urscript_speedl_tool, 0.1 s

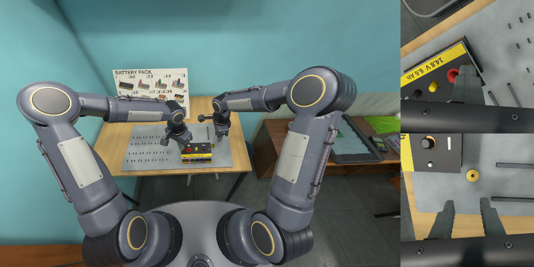R 90 622 431, 0 100 0, -17 0 99, 34. L -88 619 368, 4 100 -6, -84 7 54, 0. Base. Camera 742, 0 81 59, 100 0 0

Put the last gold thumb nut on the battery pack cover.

speedl(in_tool([0.049, 0.027, 0.158, 0.00, 0.00, 0.00]), a=5) # right
rq_move(177) # right
speedl(in_tool([0.034, 0.010, -0.014, 0.28, 0.20, -1.46]), a=5) # left
rq_move(183) # left
set_base([0.000, 0.000, 0.00])
